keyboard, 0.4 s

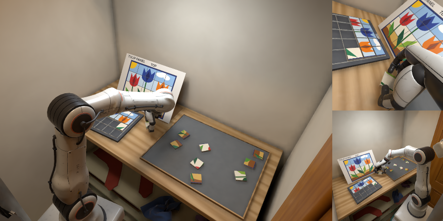R -65 809 881, -9 100 -2, -23 0 97, 25, tips 23 34 155, 24 96 157, 9 64 89, -14 60 80, -31 60 72. Base. Camera 858, 2 62 78, 100 -4 0

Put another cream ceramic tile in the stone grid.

> a91 w9 q22 x15
